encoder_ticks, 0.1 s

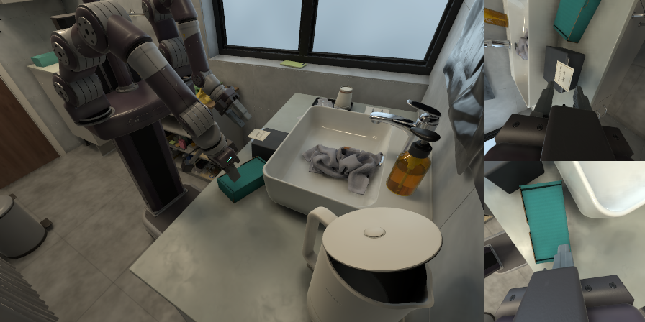R joints -9 45 14 81 29 32 -93, 559 -49 92, 16 28 -95, 97 -21 10, 0. L joints -9 -19 78 111 -161 41 86, 413 181 121, 77 9 -64, -63 -8 -77, 40. Torso joints 698. Base. Camera 911 -390 559, -52 56 -64, 77 63 -7
1941,2556,2209,2965,2377,2408,993,0,1945,1830,2933,3316,214,2516,3030,40,698,0,0,2048

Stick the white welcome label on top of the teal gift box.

1941,2555,2209,2966,2378,2409,992,0,1944,1833,2932,3314,219,2516,3026,40,698,0,0,2048
